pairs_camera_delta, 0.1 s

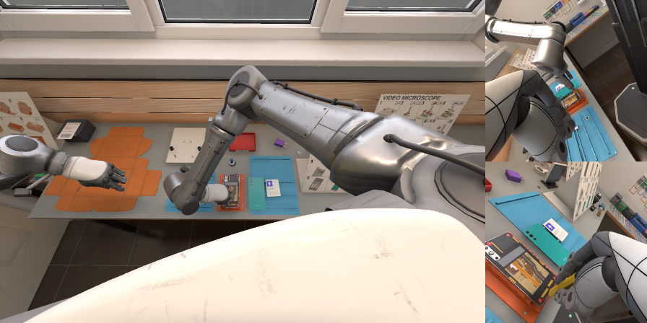R -85 156 736, 4 53 85, 99 -16 6, 4, tips 17 38 134, 26 59 135, 8 58 135, -11 38 70. L -406 88 589, 17 49 85, -99 8 15, 0, tips 23 -48 87, 19 -52 135, 6 -47 80, -11 -44 71. Base. Head -18 60. Camera 828, 0 -50 -87

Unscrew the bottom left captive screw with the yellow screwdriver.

R: position x=+0 y=+0 z=-1 rotation rx=+0.1 ry=+0.0 rz=+0.1 grip=-4 thumb thumb_x=+3 thumb_y=+17 thumb_z=-6 index index_x=-3 index_y=-9 index_z=-4 middle middle_x=-1 middle_y=-10 middle_z=-5 ring ring_x=+0 ring_y=+0 ring_z=+0 | L: position x=+0 y=+0 z=+0 thumb thumb_x=+0 thumb_y=+0 thumb_z=+0 index index_x=-1 index_y=+0 index_z=+0 middle middle_x=+0 middle_y=+0 middle_z=+0 ring ring_x=+0 ring_y=+0 ring_z=+0 | base forward=+0 left=+0 turn_left=+0.0 | head pan=+0.1 tilt=+0.0
